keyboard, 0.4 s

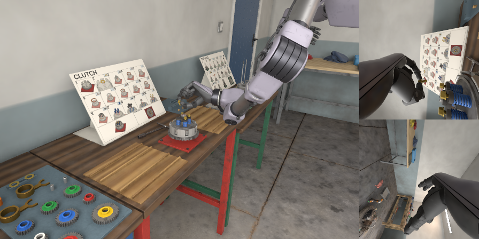R 831 154 1584, 80 45 -40, 52 -16 84, 96, tips 15 -12 123, 26 105 124, 5 106 125, -16 106 122, -40 102 103. L 1 329 928, -91 38 -17, 37 54 -75, 1, tips 15 -34 108, 22 -56 110, 5 -45 63, -12 -43 56, -28 -41 51. Base. Camera 492, 1 40 92, 100 -2 0

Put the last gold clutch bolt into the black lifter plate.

L> a3 f30 s21 k15 e6 j11 x1
